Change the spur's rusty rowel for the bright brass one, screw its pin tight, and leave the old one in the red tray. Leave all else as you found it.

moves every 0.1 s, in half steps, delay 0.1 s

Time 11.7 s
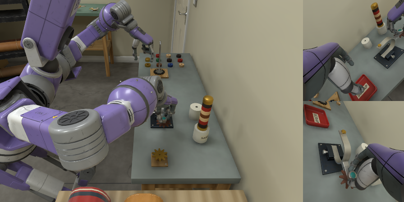C536 R514634408500600500563500577017t513529624i524560625m506563625r490543555e469575321 L491602474500600500402500522038t515490625i515417625m506457575r490460566e427588534

R502500499
hold
R502500499500502500500t500507498i500497499m500497499
Rt500499500i501500500m500499500
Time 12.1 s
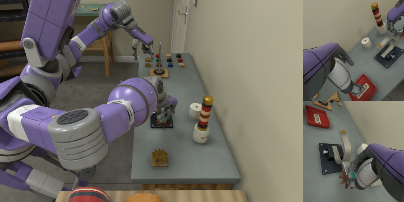C536 R514634408500600500563500578017t513529624i523560625m506563625r490543555e468575321 L491602474500600500402500522038t515490625i515417625m506457575r490460566e427588534

Ri500501500m500501500
Rt500499500i499502500m500502500
R500500498500520502500t500499500i499502500m500503500
R500502500500552502500t500498500i500503500m500503500e508502510
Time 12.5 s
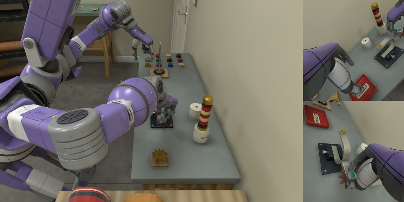C536 R514634408500600500565500576021t514527625i524563626m506564626r490543555e468575321 L491602474500600500402500522038t515490625i515417625m506457575r490460566e427588534

R498502501500576500500t500496500i500507500m500504500r500498504e518512521
R500500502500594500500t501498500r500497506
R502498500500606500500i500503500r500497507
R501498502498610500500r500499506
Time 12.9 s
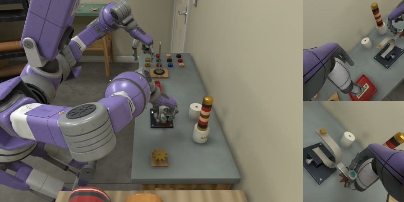C536 R514634408499600500593501536029t514524625i524569626m506568626r490541559e471575326 L491602474500600500402500522038t515490625i515417625m506457575r490460566e427588534

R500500502498612500500r500500504
R500500500498612500500r500501503e524476606
R498502500498612500500
R498500500498612500500r500500501e514496596
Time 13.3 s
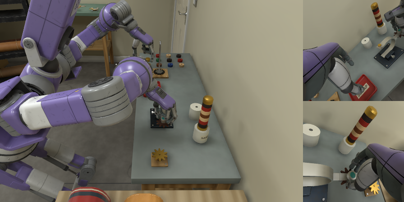C536 R515634408500600501585500448029t514525625i524569626m506569626r490540565e478570346 L491602474500600500402500522038t515490625i515417625m506457575r490460566e427588534

R498502500500614502500e511502595
R500500502500610502500e503500585
R500500502498606500500t501503500i500497500m500497500e499504574
R500498500498574500500t501506500i500494500m500494500
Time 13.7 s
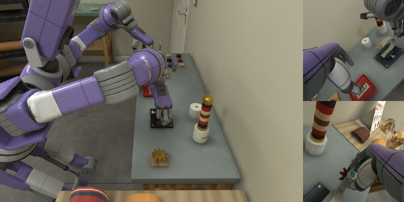C536 R514634408499600501528501404029t514525625i524569626m506569626r490540566e480570365 L491602474500600500402500522038t515490625i515417625m506457575r490460566e427588534

Ri500494500
Rt500502499i500498499m500498499
R500500500500494500500t500506498i500497499m500497498r500500499
R500500502500460500500t501511497i499496499m500495498r500500497
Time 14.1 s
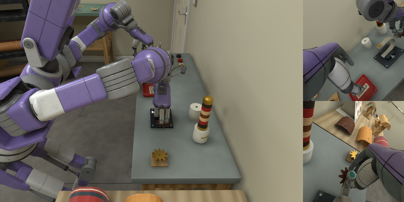C536 R514634408500600500496500400020t515529624i524564625m506564625r490540566e480571371 L491602474500600500402500522038t515490625i515417625m506457575r490460566e427588534

R500500500500418500500t501513497i499494499m500494498
R500498500500394500500t500511497i499494498r500500497
R500500500502390500500t500511497r500500497e485470425
R500500500502390500500
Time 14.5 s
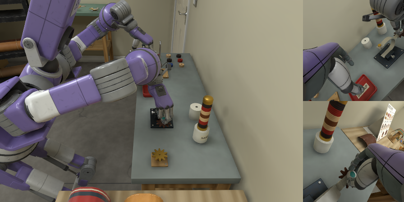C536 R514634408500600500553500415017t516531624i524563625m506563625r490540562e479567363 L491602474500600500402500522038t515490625i515417625m506457575r490460566e427588534

R500498500500388500500r500500497
R500500500500388500500
R500500500500388500500r500501497e475514398
R500500500502388500500
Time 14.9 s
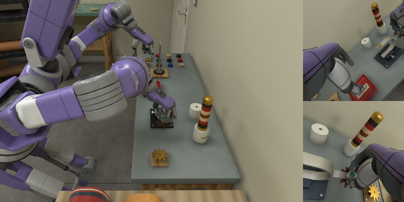C536 R514634408500600500598500482017t516530624i524562625m506563625r490540559e475565344 L491602474500600500402500522038t515490625i515417625m506457575r490460566e427588534

R500500500502390500500
R500500500500398500500t500512497r500501498e476532429
R502500500500408500500
R501498502502422500500
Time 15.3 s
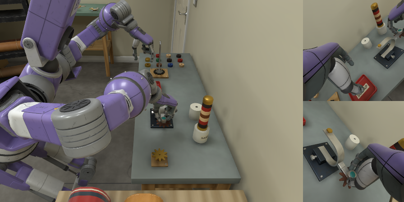C536 R514634408500600500587500549017t516531624i524563625m506563625r490542557e469571325 L491602474500600500402500522038t515490625i515417625m506457575r490460566e427588534

R502498500502454499500
R502500500500482498500
hold
R501500502500500500500
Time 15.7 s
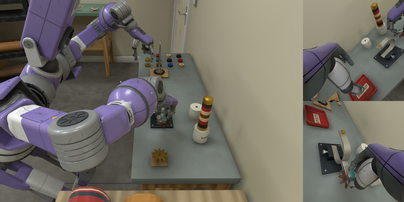C536 R514634408500600500563500577017t516530624i524562625m506563625r490542556e468575321 L491602474500600500402500522038t515490625i515417625m506457575r490460566e427588534

Rt500509498i500497500m500497499r500501500
Rt500503500i500499500m500499500r500501500
Rt500499500i500501500m500501500r500499500
R500500500498502500500i500502500m500502500r500499500
R500502500498510500500t500499500i500503500m500503500
R500502500500538502500t500498500i500503500m500503500e504494509
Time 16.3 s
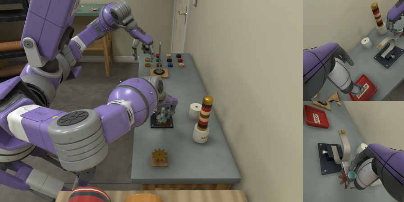C536 R514634408500600500564500577021t516528625i524563625m506564625r490542556e468575321 L491602474500600500402500522038t515490625i515417625m506457575r490460566e427588534

R500500500500568502500t500497500i500503500m500503500e513506515
R500500502500586500500m500503500r500500502
R500500502500600500500i500502500r500499505
R500500500498608500500r500498506
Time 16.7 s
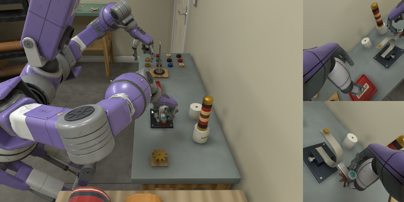C536 R514634408499600500594501535028t516525625i524567625m506568625r490542557e471575325 L491602474500600500402500522038t515490625i515417625m506457575r490460566e427588534

R500500500498612500500t499500500i500501500r500499506
R500500500498614500500i500501500r500500505
R500500500498612500500e522482608
R500500500498612500500r500500502
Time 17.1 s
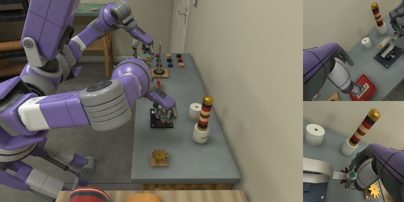C536 R514634408499600501590501455029t515525625i524568625m506569625r490540565e477571343 L491602474500600500402500522038t515490625i515417625m506457575r490460566e427588534

R500500500498614500500e513502593
R498502501498614501500e505498594
R498500501498612501500e499498584
R500498502498590500500t500507499i500496500m500495500
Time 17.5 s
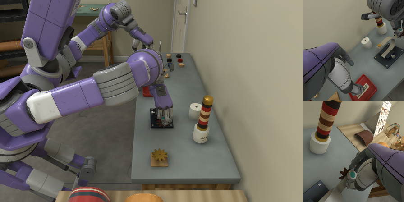C536 R514634408500600500527500404029t515525625i524569625m506569625r490540566e480570363 L491603474500600500402500522038t515490625i515417625m506457575r490460566e427588534

R500500500500546500500
R500502498500512500500t500506500i500496500m500495500
Rt501500500i499500500m500499500
R500500500500476500500t501505499i499499500m500498499r500500499
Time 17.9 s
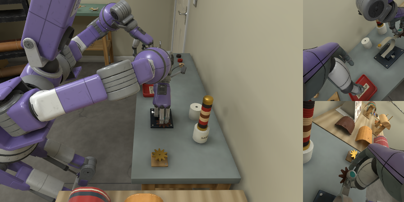C536 R514634408500600500496500400020t515529624i524565625m506564625r490540566e480571371 L491602474500600500402500522038t515490625i515417625m506457575r490460566e427588534

R500500500500434500500t501510497i499496499m500496498r500500497e491472467
R500500498500402500500t501512497i500495499m500495498 L500500500
R500498498500388500500r500500497
R500498500500390500500t500512496i500494498m500494498r500500497
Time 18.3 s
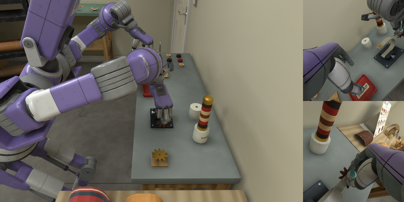C536 R514634408500600500537500407018t516531624i523564625m506563625r490540563e479567364 L491602474500600500402500522038t515490625i515417625m506457575r490460566e427588534

R502500500500388500500e482486410
R502498500502386500500r500501497
R500498500502386500500
R500498500502388500500e471520395
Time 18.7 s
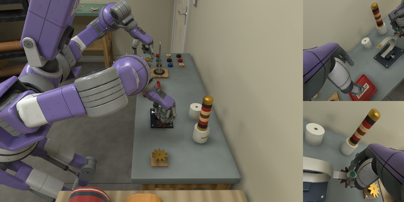C536 R514634408499600500597501475017t515531624i524563625m506563625r490541559e475564346 L491602474500600500402500522038t515490625i515417625m506457575r490460566e427588534

R502498500500390500500i499496499m500495498r500501497
R502498500500394498500
R502498500502406499500
R502498500502416500500
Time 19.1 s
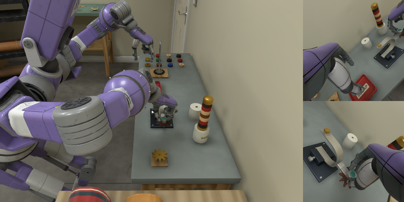C536 R514634408500600499586500551017t515531624i524563625m506563625r490542556e470570326 L491602474500600500402500522038t515490625i515417625m506457575r490460566e427588534

R501498502502442500500e494518480
R501498502502476500500
R501498502500494500500
hold
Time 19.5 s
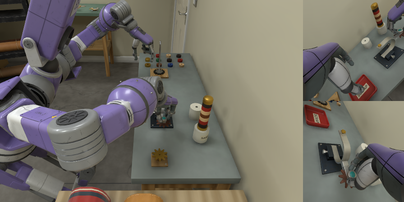C536 R514634408500600500563499577017t516530624i524563625m506563625r490542556e468575321 L491602474500600500402500522038t515490625i515417625m506457575r490460566e427588534

Rt499511497i499497499m500496499r500501500
Rt500505499i500499500m500498500
Rt500499500i500501500m500501500r500499500
R501500502500502502500r500499500
R500500502500504502500t500499500i500502500m500502500
R500500502500526502500t500499500i500503500m500503500e503494507
R500502500500558500500t500498500i500503500m500503500e509504512
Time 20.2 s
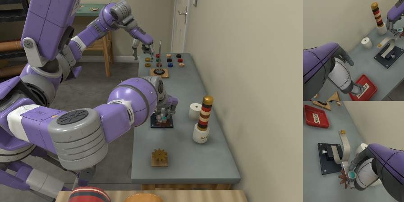C536 R514634408500600500564500577022t516528624i524564625m506564625r490542556e468575321 L491602474500600500402500522038t515490625i515417625m506457575r490460566e427588534

R498502500500580500500e519510525
R500500502500596500500m500502500r500500502
R500500502500606500500i500501500r500499505
R500498502498612500500r500499505
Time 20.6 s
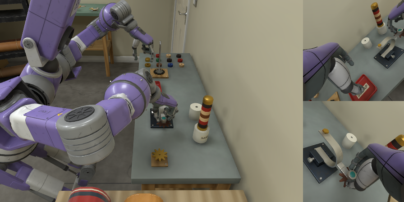C536 R514634408499600500594500533026t516526624i524567625m506567625r490542556e472575327 L491602474500600500402500522038t515490625i515417625m506457575r490460566e427588534

R500500500498612500500t499499500i500501500m500501500r500499506
R500500500498614500500r500499505e524476608
R500502500498612501500
R500500500498614501500r500500502e514496600
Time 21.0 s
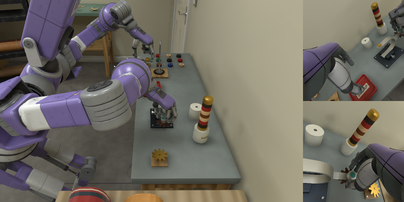C536 R514634408500600501589500454028t515525624i524568625m506569625r490540564e478570346 L491602474500600500402500522038t515490625i515417625m506457575r490460566e427588534

R498502500500614502500e507498592
R498500500498614500500e501498584
R500498500498604500500t500503500i500499500m500498500e502508570
R500500500500566500500t500505500i500497500m500495500
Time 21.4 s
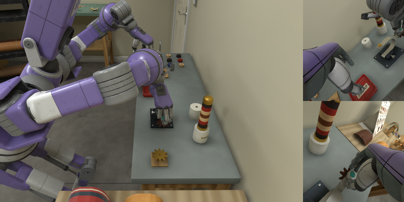C536 R514634408500600500525500403028t515525624i524568625m506569625r490540566e480570366 L491602474500600500402500522038t515490625i515417625m506457575r490460566e427588534

R500500500
Rt500504500i500497500m500495500
R500500500500490500500t500499500i500497500
R500500500500452500500i500497501m501500500
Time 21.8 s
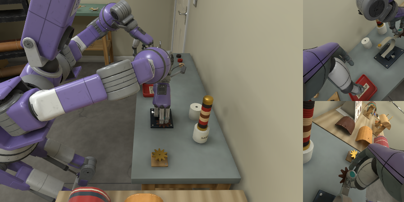C536 R514634408500600500496500400021t515529624i524565625m506564625r490540566e480571370 L491602474500600500402500522038t515490625i515417625m506457575r490460566e427588534

R500500500500412500500t500504499i499500500m500498499e490468456
R500500500500392500500t501509498i499499499m500496498r500500498
R500500500500386500500t501513496i499496498m499493497r500500497
R500500500500388500500r500500497
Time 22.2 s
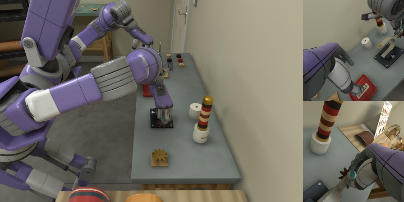C536 R514634408500600500548500412019t516530624i523564625m506564625r490540565e478566362 L491602474500600500402500522038t515490625i515417625m506457575r490460566e427588534

R500498500500390500500r500500497
R500498500500390500500t499511497r500500497e476502400
R502498500502386500500r500500497
R502498500502390500500
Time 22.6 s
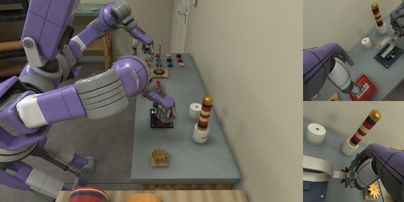C536 R514634408500600500597500477018t516531624i523564625m506563625r490540561e475565342 L491602474500600500402500522038t515490625i515417625m506457575r490460566e427588534

R500498500500390500500r500501497e471532413
R500498500500398500500
R502498500502412500500
R502498500502430499500r500501498
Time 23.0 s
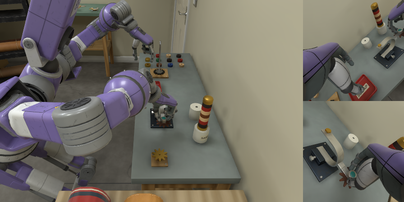C536 R514634408500600499589501546018t516531624i523563625m506563625r490541558e469571325 L491603474500600500402500522038t515490625i515417625m506457575r490460566e427588534

R502498500502462499500
hold
R501498502500498500500
Rt498512496r500501500
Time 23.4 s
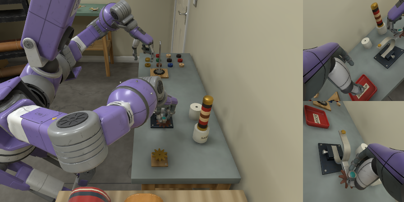C536 R514634408500600501564499577018t516530624i523563625m506563625r490542556e468576321 L491602474500600500402500522038t515490625i515417625m506457575r490460566e427588534

hold
R500500500
hold
hold
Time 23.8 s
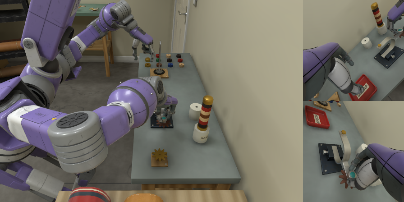C536 R514634408500600501563499577018t515530624i523563624m506563625r490543556e468576321 L491602474500600500402500522038t515490625i515417625m506457575r490460566e427588534

hold
Rt499509498i500498500m500496499
R501500502t500502500i500499500m500499500
R501500502498502501500t500499500i500501500m500501500
R502500500500508502500t500499500i500502500m500502500
R500500500500536500500t500499500i500503500m500502500e504500507
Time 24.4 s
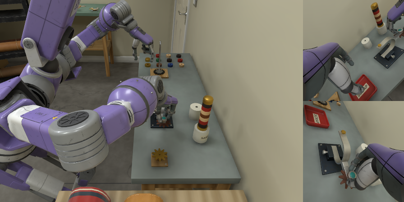C536 R514634408500600500564500576021t515528624i523563625m506564625r490543556e469576321 L491602474500600500402500522038t515490625i515417625m506457575r490460566e427588534

R498500500500568500500t500499500i500503500m500503500e513510515
R500500502500588500500i500501500
R502502500500602500500t500498500i500501500m500503500r500499503
R502500500498610500500i500502500r500499505
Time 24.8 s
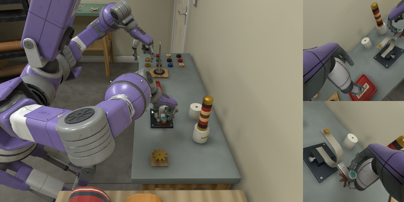C536 R514634408499600500593500536025t515527624i523566625m506567625r490543556e471576325 L491602474500600500402500522038t515490625i515417625m506457575r490460566e427588534

R500500502498614500500m501502500r500499505
R500500502498614500500t500499500i500502501r500499505e531480606
R498500500498614500500r500499505e522480606
R498500500498614500500r500499504
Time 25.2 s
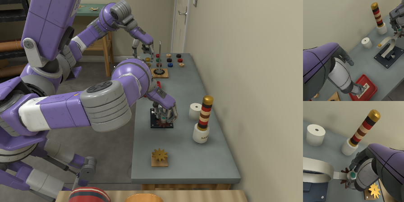C536 R514634408500600501594501465028t515526624i523568625m506569625r490542562e477571343 L491602474500600500402500522038t515490625i515417625m506457575r490460566e427588534

R498500500498614501500e512502595
R498502500500612502500e505498592
R500500500500614500500e497492582
R500500500498590500500t500505500i500494500m500495500e491488564
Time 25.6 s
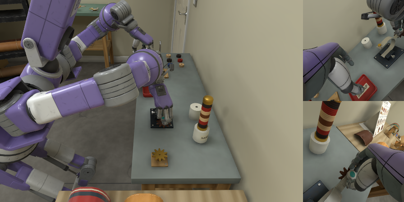C536 R514634408500600500527500404029t515525624i523569626m507569625r490541566e480570363 L491602474500600500402500522038t515490625i515417625m506457575r490460566e427588534

R500500500498548500500
Rt500505500i500494500m500495500
Rt500501500i500498500m500499500
R500500500500476500500t501505498i500496498m500498499r500500499
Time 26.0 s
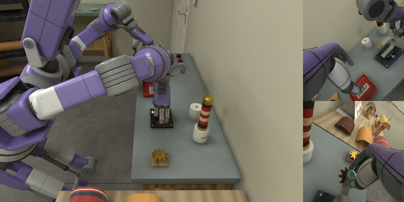C536 R514634408500600500496500400020t515529625i524564626m507564625r490541566e479569372 L491602474500600500402500522038t515490625i515417625m506457575r490460566e427588534

R500500500500434500500t501510497i499495498m500497498r500500497
R500500500502402500500t501511497i499495498m500496498
R500498500502388500500t500511497i499494498m500496498r500500497
R500498500500386500500t500511497i499493498r500500497e484474420
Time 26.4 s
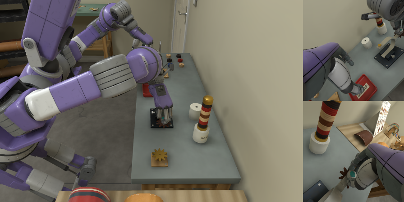C536 R514634408500600500546500411018t515530624i524563625m506563624r490541563e478566365 L491602474500600500402500522038t515490625i515417625m506457575r490460566e427588534

R500498500500388500500
R500498500500388500500r500500497e488518394
R500498500500388500500
R500498500500388500500t501511497m500495499r500501497
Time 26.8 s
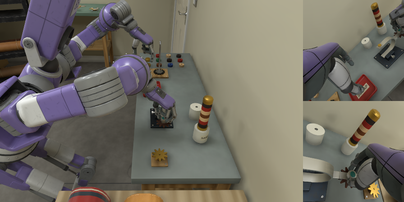C536 R514634408500600500597500474018t515531624i524563625m506564624r490541559e475564346 L491602474500600500402500522038t515490625i515417625m506457575r490460566e427588534

R500498500500388500500
R500498500502394500500
R500498500502402500500r500501499
R500498502502412500500
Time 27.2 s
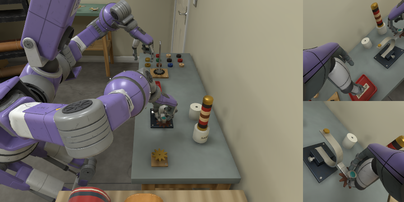C536 R514634408500600500586501551018t515530624i524563625m506563625r490542557e470572326 L491602474500600500402500522038t515490625i515417625m506457575r490460566e427588534

R501498502500442498500e495516485
R501498502500474498500
hold
hold
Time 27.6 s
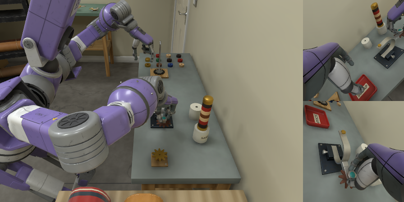C536 R514634408500600500563500577018t515530624i524562625m506563625r490542556e468576321 L491602474500600500402500522038t515490625i515417625m506457575r490460566e427588534

Rt501511497i499496499m500497499r500501499
Rt500505499i500498500m500499500r500501500
R500500502500502500500t500499500i500501500m500501500r500499500
R500500500498508500500t500499500i500501500m500501500r500499501
R500500500498538501500t500499500i500502500m500502500e504498507
R500502500500568502500t500499500i500503500m500503500e514510518
